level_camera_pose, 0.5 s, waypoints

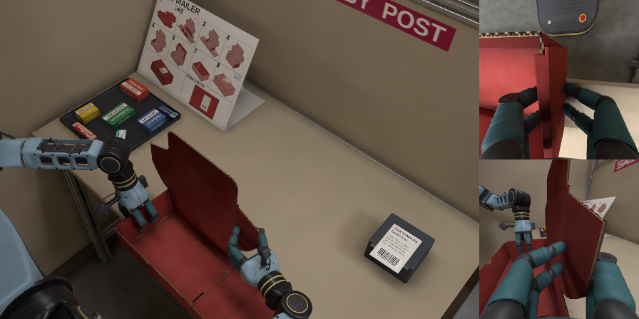R -11 976 620, -52 2 85, 85 1 52, 0, tips 19 3 126, 19 15 129, -19 12 131, -19 0 129. L -252 1086 729, 18 97 -18, -69 25 67, 12, tips 18 12 127, 19 -16 129, -19 -16 129, -19 12 128. Base. Camera 1919, 0 76 65, 100 0 0
R497744405448502585585501552000t500500500i500500500m500500500r500500500 L437772432518597482431525567012t500500500i500500500m500500500r500500500 B500500500

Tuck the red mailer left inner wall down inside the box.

R500746407448505585585502552000t500515491i500467479m500467477r500531474 L437771433529591471435541564000t500489496i500527485m500527485r500472481
